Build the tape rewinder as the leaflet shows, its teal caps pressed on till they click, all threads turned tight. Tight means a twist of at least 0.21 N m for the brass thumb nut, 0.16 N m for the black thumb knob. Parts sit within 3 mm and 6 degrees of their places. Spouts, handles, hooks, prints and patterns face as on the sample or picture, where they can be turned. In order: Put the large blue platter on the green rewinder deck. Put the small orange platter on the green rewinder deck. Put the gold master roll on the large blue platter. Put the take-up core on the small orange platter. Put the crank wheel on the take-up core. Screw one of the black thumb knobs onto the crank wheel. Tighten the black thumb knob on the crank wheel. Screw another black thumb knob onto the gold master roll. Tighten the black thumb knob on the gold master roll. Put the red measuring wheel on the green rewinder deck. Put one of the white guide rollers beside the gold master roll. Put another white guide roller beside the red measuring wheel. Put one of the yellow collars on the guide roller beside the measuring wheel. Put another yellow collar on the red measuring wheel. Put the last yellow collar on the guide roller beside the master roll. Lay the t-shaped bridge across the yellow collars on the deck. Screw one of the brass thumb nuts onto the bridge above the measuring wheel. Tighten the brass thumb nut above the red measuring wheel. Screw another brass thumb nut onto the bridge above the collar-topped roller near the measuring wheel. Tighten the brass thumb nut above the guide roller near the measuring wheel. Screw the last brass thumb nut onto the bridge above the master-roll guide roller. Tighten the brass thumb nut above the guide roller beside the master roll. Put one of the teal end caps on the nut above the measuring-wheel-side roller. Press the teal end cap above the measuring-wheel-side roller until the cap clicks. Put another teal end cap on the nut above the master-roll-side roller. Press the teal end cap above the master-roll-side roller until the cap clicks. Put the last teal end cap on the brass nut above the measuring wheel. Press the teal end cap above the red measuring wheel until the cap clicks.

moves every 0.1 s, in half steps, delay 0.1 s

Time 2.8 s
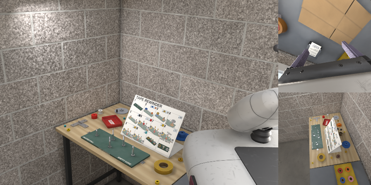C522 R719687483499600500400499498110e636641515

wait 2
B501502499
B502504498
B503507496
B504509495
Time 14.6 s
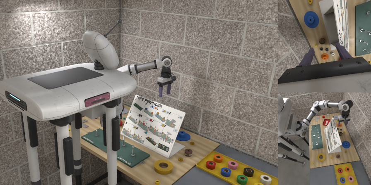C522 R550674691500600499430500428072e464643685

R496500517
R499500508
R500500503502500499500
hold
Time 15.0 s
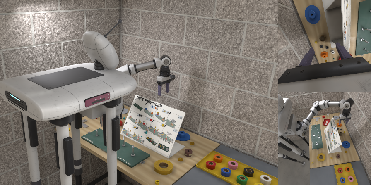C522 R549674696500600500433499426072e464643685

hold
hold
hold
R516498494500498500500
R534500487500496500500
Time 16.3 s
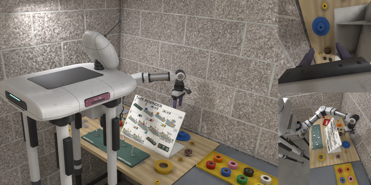C522 R575698687499600500443500418072e485651686

R539610487502488499500
R534610487500488500500
R526602490499490498500
R520590493499492498500
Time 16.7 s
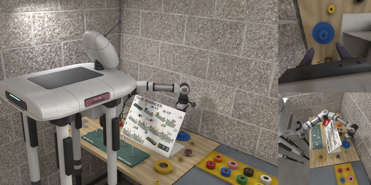C522 R582720684499600500450499413072e492661686

R513564497502494499500
R507540496
R504518499
R500508500
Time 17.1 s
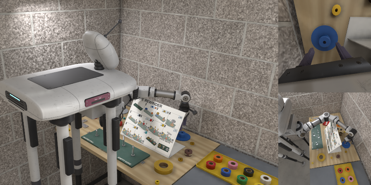C522 R585732684500600500453500412072e495667686

hold
hold
R500500500
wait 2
Re503480497
Re506448492
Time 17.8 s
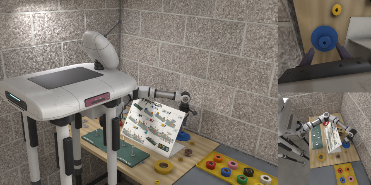C522 R585732684500600500453500412072e495668686

Re511422485
Re514416480
R503498500e516416473
Re521422469
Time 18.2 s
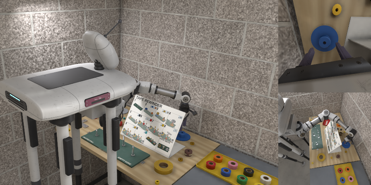C522 R585732684500600500453500412072e498651682

Re522428465
R500498500e525432462
Re527438458
Re528442457
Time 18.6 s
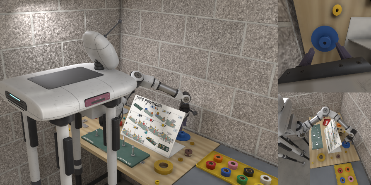C522 R585732684500600500453500412072e503637675

R502498499e528450457
Re521466469
hold
hold
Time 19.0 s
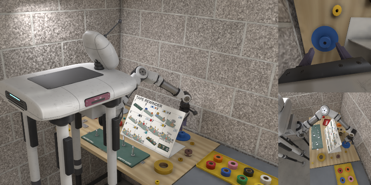C522 R585732684500600500453500412072e507631668

hold
R500510500
R500524500e499518511
R499544498e497538524
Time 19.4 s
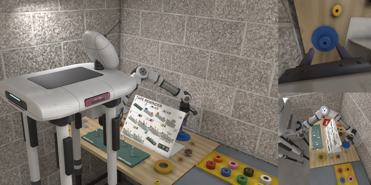C522 R585733684500600500453500412072e507632669

R499554498e492554533
R499554498e492554531
R500544500e493546525
R500530500e495534518
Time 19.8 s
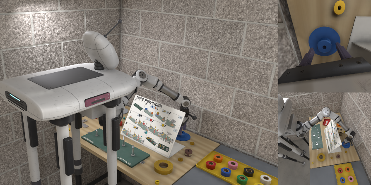C522 R585743683499600500453500412072e506642675

R500518500500500500460e493524514
R500510500500500500460e495518510
R500506500500500500460e494514508
R500502500502500499460e494508505
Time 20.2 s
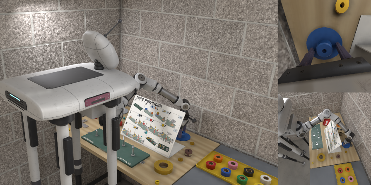C522 R585747683499600500453500412058e505646677

R500500500502500499460e497502503
R500500500500500500490e498502501
R500500500500500500490
R500500500500500500490
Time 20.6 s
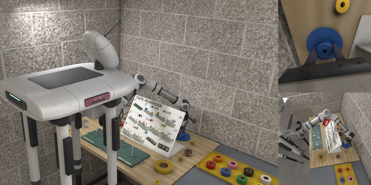C522 R585747683500600500453500412049e505647678

hold
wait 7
R497484500500498500500e490498504
R494462500500494500500e478496508
R489430499500488500500e462494514
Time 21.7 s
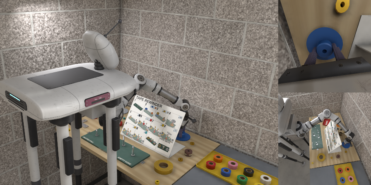C522 R585746683500600500454500411049e504647678

R486406499499482498500e451496519
R480390499499478498500e443498520
R477386498498476501500e448498516
R475386498498476501500e458492510
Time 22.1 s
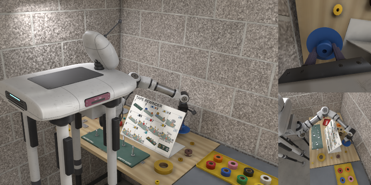C522 R581726683501600500466500406049e492646682

R473386497498476501500e463496509
R472388498500474500500e464496507
R470388499500472500500e471498507
R469388498500472500500e473476497
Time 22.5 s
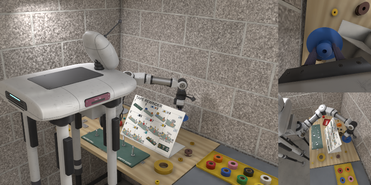C522 R576703683501600500483500402049e485644684

R465390496498472501500e474458488
R454394495498468501500e466450485
R442402495498466501500e457470493
R422420496500464500500e436480497
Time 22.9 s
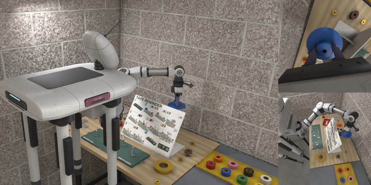C522 R568681682500600500504500400049e478637682

R407440497500464500500
R394462494500466500500
R387478492498466501500
R384492492498468501500
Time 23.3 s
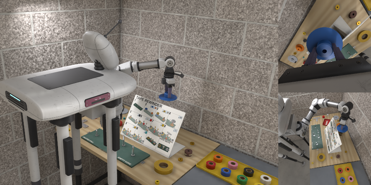C522 R549670681501600501528500404049e458633680

R383500494498468501500
R381504492498470501500
R381508492498468501500
R384518495498468501500
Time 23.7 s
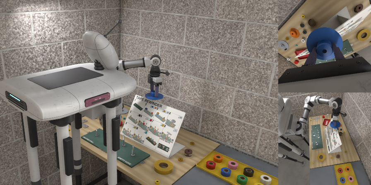C522 R526670679501600500548500412049e435633673

R387530495498468501500
R394546494498470501500
R401560493498470501500
R411574495500470500500
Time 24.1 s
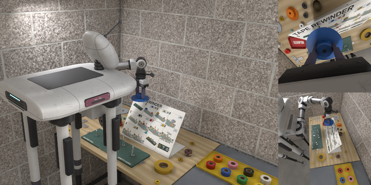C522 R506675678500600500564500424049e419636666

R419584496500472500500
R425590496500474500500
R429592498498474501500
R431594497500476500500e443532441
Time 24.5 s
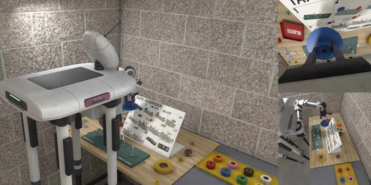C522 R488694677500600500580500439049e400648654

R434592497500478500500
R438584496500480500500
R446574496500482500500
R460554497501488502500
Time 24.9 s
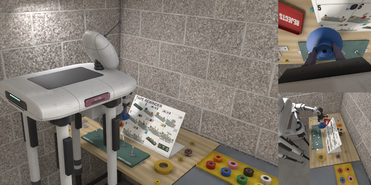C522 R475712676501600500588499452049e390655643

R475534498501494502500
R489514499
R496504501500498500500
R500500500
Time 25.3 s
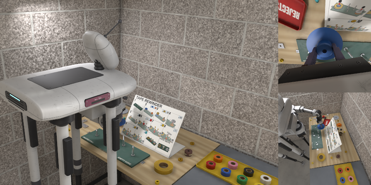C522 R471718676500600500590500456049e388657640

hold
hold
B497502500
B489509500
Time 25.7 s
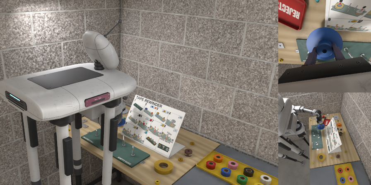C522 R470718676500600500590500457049e388657640

B478519500
B467529500
B461535500
B459536500
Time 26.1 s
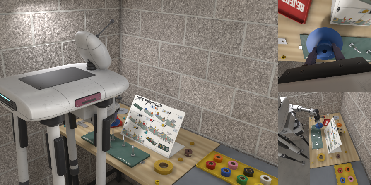C522 R458718675500600500590500457049e379657639

B462533500
B469526500
B480517500
hold
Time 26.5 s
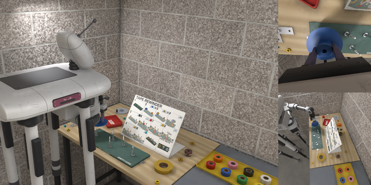C522 R438718672500600500590500457049e356657636

hold
R503500500
hold
hold
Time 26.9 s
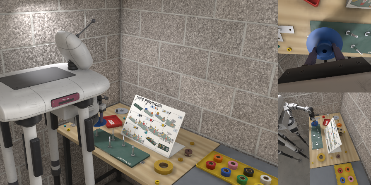C522 R438718672500600500590500456049e356657636

hold
hold
hold
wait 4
R499508498
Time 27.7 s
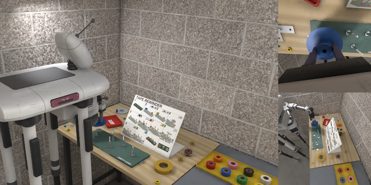C522 R438718672500600500590500457049e356657636

R499518498
R496524498
R494524500
R493526498
